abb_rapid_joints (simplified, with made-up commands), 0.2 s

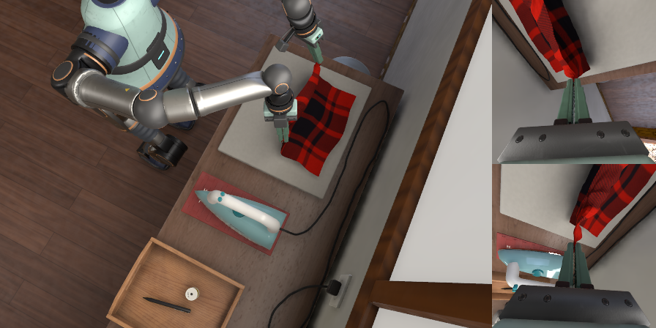R joints 115 6 -109 52 -78 88 -71, 599 -99 1014, 26 -16 -95, 90 41 17, 2. L joints 124 25 -118 79 -79 73 -61, 586 172 1014, 40 10 -91, -87 36 -34, 2. Torso joints 264. Camera 657 -479 2002, -11 26 -96, 90 44 1
T_ROB_R: MoveAbsJ [114.6,5.8,-109.1,52.2,-77.9,88.3,-70.5], v10, fine, tool0;
T_ROB_R: g_MoveTo 2.2;
T_ROB_L: MoveAbsJ [124.0,24.8,-118.2,79.4,-79.3,73.3,-60.7], v10, fine, tool0;
T_ROB_L: g_MoveTo 1.7;
Set_torso [264.2];

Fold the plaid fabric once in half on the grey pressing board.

T_ROB_R: MoveAbsJ [112.4,4.1,-109.8,48.9,-80.6,84.1,-76.7], v150, fine, tool0;
T_ROB_R: g_MoveTo 1.8;
T_ROB_L: MoveAbsJ [121.4,23.4,-119.4,75.4,-80.7,68.7,-67.1], v150, fine, tool0;
T_ROB_L: g_MoveTo 0.9;
